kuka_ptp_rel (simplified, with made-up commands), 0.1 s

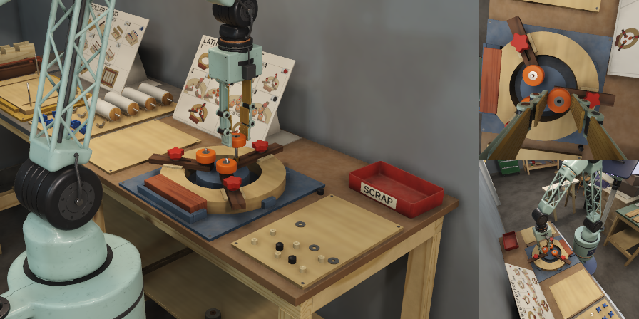R joints 86 13 125 0 42 93, 66 -539 132, 0 0 -100, 0 -100 0, 53. Torso joints 10. Camera -1154 538 827, 67 -60 -43, -67 -74 -1

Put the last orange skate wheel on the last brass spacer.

PTP_REL {A1 -0.01, A2 0.21, A3 0.03, A4 0.00, A5 -0.22, A6 0.01}
GRIP(44.0)
